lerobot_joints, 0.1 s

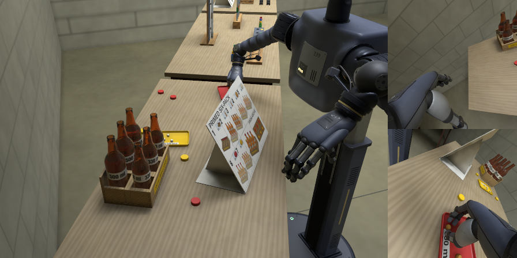R joints 113 130 -137 68 122 -75 -125, 70 -618 27, 0 0 -100, 59 81 0, 17, tips 15 31 124, 24 63 125, 6 63 125, -10 40 66, -22 39 59. L joints -1 74 36 126 78 -95 26, 403 412 400, 0 0 -100, -100 0 0, 96, tips 15 12 123, 21 -106 124, 4 -106 125, -13 -107 122, -28 -104 102. Torso joints 802. Base. Camera 848 918 903, -27 -79 -54, -94 34 -2
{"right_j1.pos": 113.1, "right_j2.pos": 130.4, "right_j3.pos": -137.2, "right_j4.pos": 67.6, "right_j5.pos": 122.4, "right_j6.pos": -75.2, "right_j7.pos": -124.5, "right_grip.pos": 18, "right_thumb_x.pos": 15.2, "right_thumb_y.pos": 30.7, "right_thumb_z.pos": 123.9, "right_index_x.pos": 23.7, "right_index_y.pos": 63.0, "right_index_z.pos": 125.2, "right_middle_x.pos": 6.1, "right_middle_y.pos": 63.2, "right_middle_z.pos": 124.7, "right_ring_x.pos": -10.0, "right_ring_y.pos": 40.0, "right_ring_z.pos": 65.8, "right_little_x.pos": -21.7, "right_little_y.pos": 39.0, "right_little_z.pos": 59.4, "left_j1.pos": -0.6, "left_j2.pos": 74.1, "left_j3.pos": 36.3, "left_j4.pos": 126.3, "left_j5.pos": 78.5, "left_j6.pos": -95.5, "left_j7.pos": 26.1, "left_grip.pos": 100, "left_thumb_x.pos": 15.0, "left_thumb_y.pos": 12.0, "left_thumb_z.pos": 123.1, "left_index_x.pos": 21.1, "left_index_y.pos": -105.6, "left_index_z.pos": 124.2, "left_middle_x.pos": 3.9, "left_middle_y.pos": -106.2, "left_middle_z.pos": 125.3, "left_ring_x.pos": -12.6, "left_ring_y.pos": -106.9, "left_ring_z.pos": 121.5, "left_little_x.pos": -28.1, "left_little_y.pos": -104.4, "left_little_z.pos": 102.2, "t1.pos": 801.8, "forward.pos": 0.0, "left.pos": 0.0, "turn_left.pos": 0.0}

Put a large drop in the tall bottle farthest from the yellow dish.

{"right_j1.pos": 114.9, "right_j2.pos": 130.2, "right_j3.pos": -138.9, "right_j4.pos": 66.1, "right_j5.pos": 122.1, "right_j6.pos": -75.1, "right_j7.pos": -125.3, "right_grip.pos": 9, "right_thumb_x.pos": 15.2, "right_thumb_y.pos": 29.7, "right_thumb_z.pos": 123.9, "right_index_x.pos": 23.7, "right_index_y.pos": 64.0, "right_index_z.pos": 125.2, "right_middle_x.pos": 6.1, "right_middle_y.pos": 64.2, "right_middle_z.pos": 124.7, "right_ring_x.pos": -10.0, "right_ring_y.pos": 40.0, "right_ring_z.pos": 66.8, "right_little_x.pos": -20.7, "right_little_y.pos": 39.0, "right_little_z.pos": 59.4, "left_j1.pos": -0.6, "left_j2.pos": 74.2, "left_j3.pos": 36.2, "left_j4.pos": 126.3, "left_j5.pos": 78.5, "left_j6.pos": -95.4, "left_j7.pos": 26.2, "left_grip.pos": 100, "left_thumb_x.pos": 15.0, "left_thumb_y.pos": 12.0, "left_thumb_z.pos": 123.1, "left_index_x.pos": 21.1, "left_index_y.pos": -105.6, "left_index_z.pos": 124.2, "left_middle_x.pos": 3.9, "left_middle_y.pos": -106.2, "left_middle_z.pos": 125.3, "left_ring_x.pos": -12.6, "left_ring_y.pos": -106.9, "left_ring_z.pos": 121.5, "left_little_x.pos": -28.1, "left_little_y.pos": -104.4, "left_little_z.pos": 102.2, "t1.pos": 801.8, "forward.pos": 0.1, "left.pos": 0.0, "turn_left.pos": 0.0}
